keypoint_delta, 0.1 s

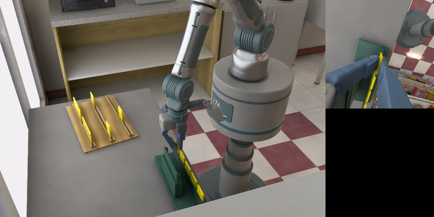R 45 790 865, 1 100 -1, 96 -1 29, 3. Camera 862, -1 58 81, 100 1 0

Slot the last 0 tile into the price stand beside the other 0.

R500505500505500501496500498
